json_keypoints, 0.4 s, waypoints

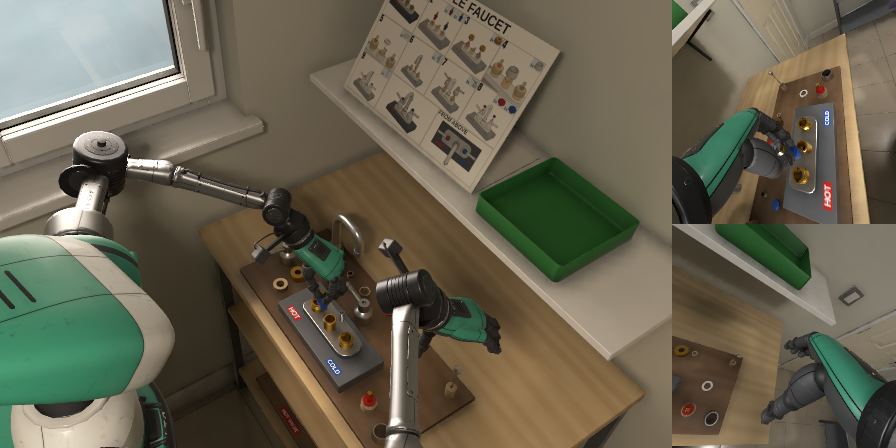R 570 27 327, 0 0 -100, 100 0 0, 96, tips 15 -12 123, 21 106 124, 4 106 125, -13 107 122, -28 104 102. L 443 313 147, 0 -1 -100, -73 68 0, 6, tips 15 -35 124, 24 -55 125, 6 -56 125, -10 -42 56, -22 -41 51. Base. Camera 195 -479 1237, 22 65 -73, 95 -31 2
{"right": {"points": [569.9, 27.1, 447.3, 511.7, 27.3, 327.4, 627.7, 27.4, 327.2], "thumb": [14.9, -12.0, 123.1], "index": [21.1, 105.6, 124.2], "middle": [3.9, 106.3, 125.3], "ring": [-12.5, 106.7, 121.6], "little": [-28.2, 104.4, 102.2]}, "left": {"points": [443.8, 313.5, 267.1, 434.0, 321.6, 147.1, 452.7, 304.0, 147.1], "thumb": [15.5, -35.2, 123.9], "index": [24.1, -55.4, 125.2], "middle": [6.4, -56.3, 125.0], "ring": [-9.7, -41.6, 56.5], "little": [-21.8, -41.3, 51.2]}, "base": [0.0, 0.0, 0.000]}

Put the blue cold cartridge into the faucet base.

{"right": {"points": [569.6, 27.5, 447.5, 511.6, 27.5, 327.5, 627.6, 27.5, 327.5]}, "left": {"points": [469.4, 249.1, 260.7, 463.0, 256.3, 140.7, 475.4, 240.6, 140.8], "thumb": [16.3, -45.3, 121.0], "index": [22.7, -49.6, 123.2], "middle": [6.0, -52.0, 122.9], "ring": [-10.2, -42.1, 56.1], "little": [-21.6, -41.7, 50.8]}, "base": [0.2, -0.1, -0.001]}
